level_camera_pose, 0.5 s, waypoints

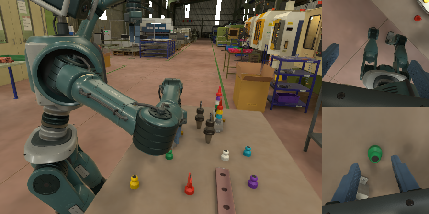R 41 387 701, -1 100 0, -88 -1 -47, 49. L -122 40 1033, 0 100 0, 31 0 -95, 110. Base. Camera 457, 1 34 94, 100 -2 0
R510597425499600500412499453049 L470510508500600500531500405110 B500500500

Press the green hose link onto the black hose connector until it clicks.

R510606425499600500412499453049
